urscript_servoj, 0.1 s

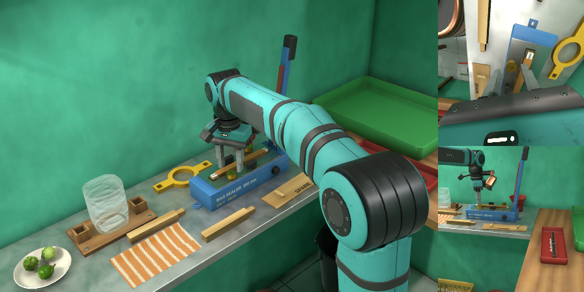R joints 39 3 98 0 79 47, 550 -391 951, 0 0 -100, 100 7 0, 43. Camera 29 486 1656, 45 -72 -53, -87 -49 -7
servoj([0.6750, 0.0488, 1.7034, 0.0008, 1.3810, 0.8241])
rq_move(156)

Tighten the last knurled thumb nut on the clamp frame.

servoj([0.6561, -0.0357, 1.7170, -0.0508, 1.3920, 0.6789])
rq_move(126)
